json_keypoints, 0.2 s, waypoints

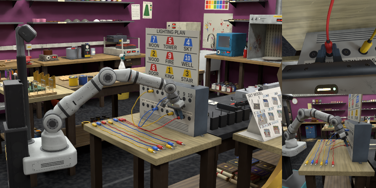R 805 -157 966, 41 11 -91, -25 97 0, 16. Base. Camera -300 -2013 1587, 40 89 -22, 91 -41 0
{"arm": {"points": [756.3, -170.2, 1075.3, 809.6, -175.0, 966.3, 800.4, -139.8, 966.4]}, "base": [0.0, 0.0, 0.000]}

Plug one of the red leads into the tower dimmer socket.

{"arm": {"points": [758.3, -170.0, 1074.4, 810.4, -167.0, 965.9, 805.3, -147.4, 965.9]}, "base": [0.3, 0.0, 0.000]}
